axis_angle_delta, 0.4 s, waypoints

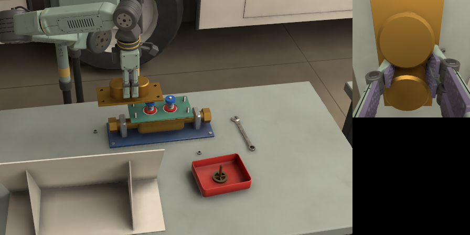R 574 154 193, 0 -1 -100, 99 17 0, 40. Base. Camera 1814 241 1130, -76 3 -65, 2 100 3

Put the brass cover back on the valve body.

position: -1.4 8.7 -1.0; rotation: 0.99 -0.12 0.05 0.3; gripper: 0.0
base: 0.0 0.0 0.0
